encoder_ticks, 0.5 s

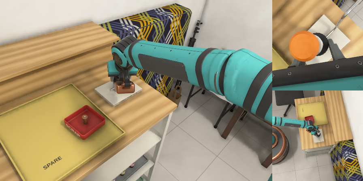R joints 23 2 109 -17 43 -145, 687 -316 880, 33 -36 -87, -74 -67 0, 54. Camera 311 295 1438, 33 -68 -65, -86 -50 10
2310,2076,3283,1852,2542,394,54

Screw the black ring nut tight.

2249,2172,3167,1697,2854,1088,44
